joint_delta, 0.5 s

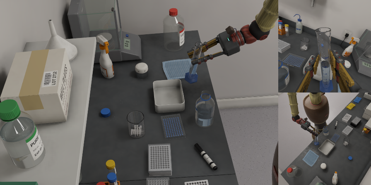R joints 71 17 32 106 93 67 5, 450 -421 234, 94 11 -33, 22 -91 34, 30. Torso joints 324. Camera 629 787 1132, 4 -75 -66, -100 2 -8

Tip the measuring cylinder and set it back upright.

R483457566559651513194494
